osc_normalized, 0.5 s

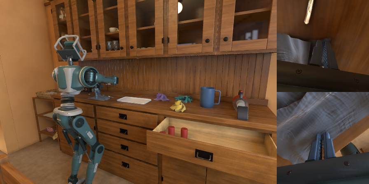R 354 89 202, 0 0 -100, -49 -87 0, 6. L 493 207 202, 0 0 -100, 100 1 0, 6. Base. Camera -770 -1289 599, 80 56 -20, 57 -82 -3

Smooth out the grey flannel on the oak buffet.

[0.001, 0.001, -0.023, 0.000, 0.000, 0.000, 0.86, 0.001, -0.001, -0.023, 0.000, 0.000, 0.000, 0.85, 0.000, 0.000, 0.000]
